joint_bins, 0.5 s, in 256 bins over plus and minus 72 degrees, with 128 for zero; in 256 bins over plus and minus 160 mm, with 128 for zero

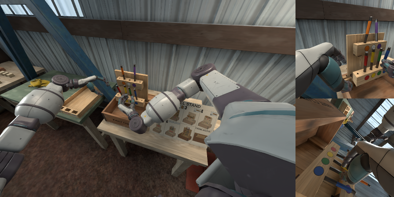R joints 85 48 -118 125 -36 -91 21, 639 -208 238, 77 -64 6, 64 77 -2, 18, tips 21 39 153, 30 77 155, 5 77 155. L joints 73 19 -56 59 114 -60 -34, 809 -78 260, -30 -56 -77, -53 77 -36, 69, tips 21 -13 153, 30 -102 154, 6 -103 154. Torso joints 550. Base. Head -32 44. Camera 122 -44 734, 61 -38 -69, -53 -85 0

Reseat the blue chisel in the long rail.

128 133 124 131 119 133 128 38 128 128 128 128 128 128 128 128 128 128 128 128 128 128 128 128 148 128 128 128 128 128 128 128 128 128 128 128 128 128 128 128
